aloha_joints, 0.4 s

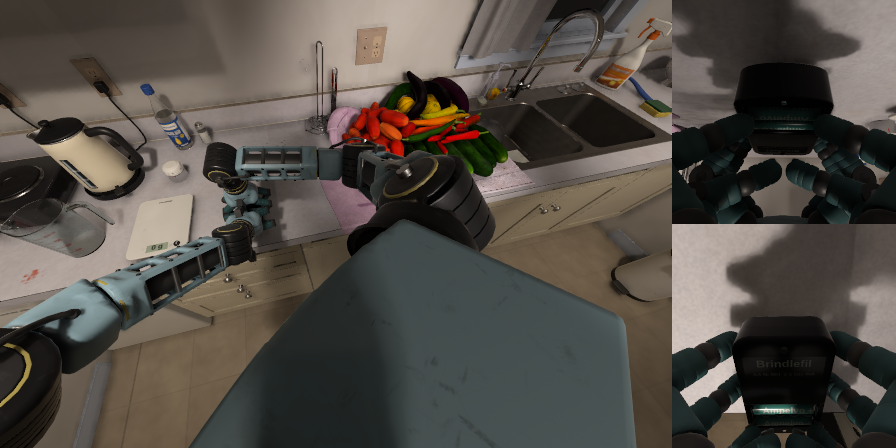R joints 42 44 -50 93 -133 92 -9, 519 -279 60, 13 -13 -98, -71 -70 -1, 55, tips 19 -36 120, 19 36 121, -19 36 122, -19 -36 121. L joints 89 -23 -131 66 -145 30 -173, 493 -252 73, 54 -54 -65, 71 71 1, 36, tips 19 26 110, 19 -27 111, -19 -9 109, -19 9 109. Torso joints 839. Camera 90 -62 615, 28 -46 -84, -86 -51 0
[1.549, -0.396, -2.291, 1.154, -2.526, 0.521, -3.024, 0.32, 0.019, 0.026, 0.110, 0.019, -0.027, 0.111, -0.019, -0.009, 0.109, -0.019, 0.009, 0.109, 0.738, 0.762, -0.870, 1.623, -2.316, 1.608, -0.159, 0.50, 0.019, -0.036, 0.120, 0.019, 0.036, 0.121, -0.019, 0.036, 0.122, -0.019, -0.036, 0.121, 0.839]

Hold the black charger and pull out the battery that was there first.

[1.545, -0.396, -2.292, 1.151, -2.533, 0.523, -3.021, 0.19, 0.019, 0.005, 0.093, 0.019, 0.004, 0.084, -0.019, 0.015, 0.084, -0.019, -0.015, 0.084, 0.741, 0.761, -0.867, 1.621, -2.308, 1.614, -0.162, 0.36, 0.018, -0.005, 0.108, 0.019, -0.009, 0.095, -0.019, -0.009, 0.095, -0.019, 0.008, 0.095, 0.839]
